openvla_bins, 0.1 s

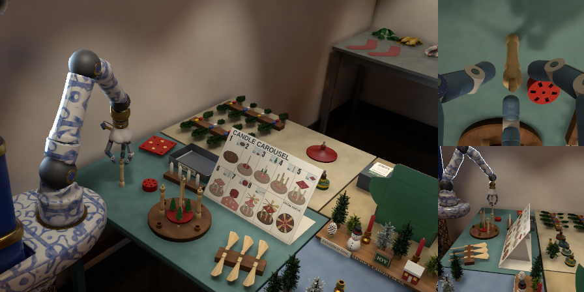R -388 50 1936, -9 86 51, 88 -17 44, 36, tips 0 -25 147, 23 13 146, -22 13 147. Base. Camera 1937, 9 -86 -51

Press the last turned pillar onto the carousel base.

127 133 130 128 128 128 47 128 129 128 127 128 128 129 127 128 128 128 128
